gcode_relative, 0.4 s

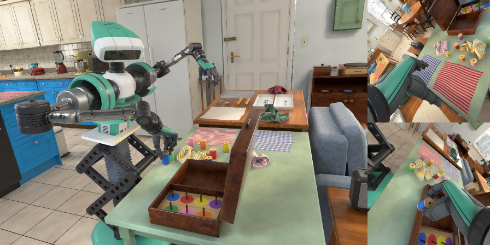R 394 -249 146, 0 0 -100, 18 98 0, 24, tips 15 25 124, 24 63 125, 6 65 125, -10 41 57, -22 42 51. L 399 336 304, 0 0 -100, -82 57 0, 96, tips 15 12 123, 21 -106 124, 4 -106 125, -13 -107 122, -28 -104 102. Base. Camera 815 -1042 564, -37 87 -32, 93 36 -9

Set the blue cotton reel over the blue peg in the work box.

T1 G91 G1 X40.2 Y-65.0 Z-0.3 A0.0 B0.0 C0.0 S8.7
T1 M100 (ring) -0.4 1.1 -1.2
